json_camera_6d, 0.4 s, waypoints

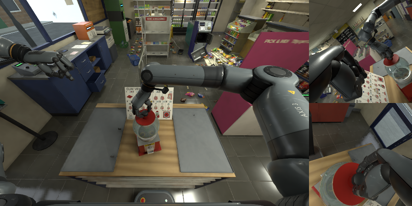R -52 50 546, 17 62 76, -85 48 -20, 27, tips 16 25 123, 25 69 124, 6 67 124, -13 41 58. L -362 -111 445, 40 57 72, -89 42 16, 0, tips 24 -44 81, 23 -47 124, 6 -44 75, -13 -41 67. Base. Head 0 46. Camera 806, 0 -70 -72
{"right": {"position": [-0.052, 0.050, 0.546], "rotation": [0.495, 0.614, -0.615, -0.851, 0.483, -0.204], "gripper": 0.027, "thumb": [0.016, 0.025, 0.123], "index": [0.025, 0.069, 0.124], "middle": [0.006, 0.067, 0.124], "ring": [-0.013, 0.041, 0.058]}, "left": {"position": [-0.362, -0.111, 0.445], "rotation": [0.204, 0.705, -0.679, -0.894, 0.417, 0.164], "gripper": 0.000, "thumb": [0.024, -0.044, 0.081], "index": [0.023, -0.047, 0.124], "middle": [0.006, -0.044, 0.075], "ring": [-0.013, -0.041, 0.067]}, "base": [0.000, 0.000, 0.000], "head": [0.000, 0.802]}

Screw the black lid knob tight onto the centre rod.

{"right": {"position": [-0.054, 0.049, 0.547], "rotation": [-0.297, 0.690, -0.660, -0.938, -0.081, 0.338], "gripper": 0.013, "thumb": [0.019, 0.043, 0.118], "index": [0.025, 0.060, 0.122], "middle": [0.006, 0.060, 0.121], "ring": [-0.013, 0.042, 0.057]}, "left": {"position": [-0.361, -0.111, 0.445], "rotation": [0.208, 0.700, -0.683, -0.892, 0.422, 0.162], "gripper": 0.000, "thumb": [0.024, -0.044, 0.080], "index": [0.023, -0.047, 0.124], "middle": [0.006, -0.044, 0.075], "ring": [-0.013, -0.040, 0.067]}, "base": [0.001, 0.000, 0.000], "head": [0.000, 0.802]}
